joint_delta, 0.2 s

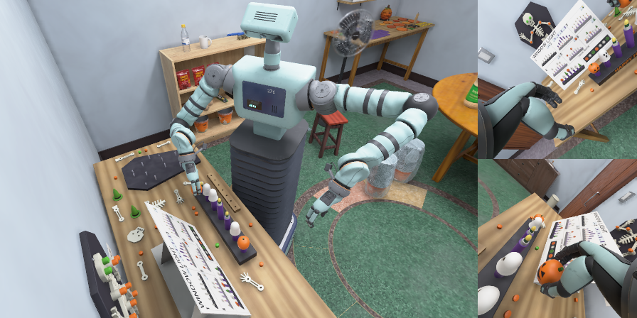R joints 28 34 -26 116 72 -95 34, 436 -122 186, 0 -1 -100, 73 69 0, 40, tips 12 12 105, 20 65 106, 5 65 105. L joints 59 101 -74 121 89 -36 28, 417 347 251, 0 0 -100, -91 42 0, 45, tips 13 -10 104, 20 -68 106, 5 -68 105. Torso joints 333. Base. Camera 994 382 957, -67 -37 -65, -47 88 -2

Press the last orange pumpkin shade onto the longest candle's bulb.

R537444459522459425637496t500502500i500499500m500499500 L500502500501500500500501t500500500i500500500m500500500 B500500500
